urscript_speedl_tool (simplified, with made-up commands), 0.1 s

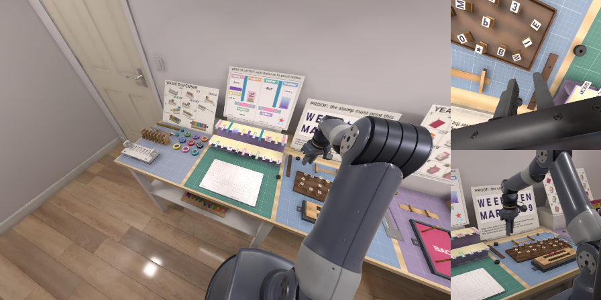R 405 576 470, 0 100 1, -97 0 -22, 24. Base. Camera 686, 0 72 69, 100 0 0

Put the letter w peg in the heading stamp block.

speedl(in_tool([0.013, -0.007, 0.023, 0.00, 0.00, 0.00]), a=5)
rq_move(198)
set_base([0.000, 0.000, 0.00])
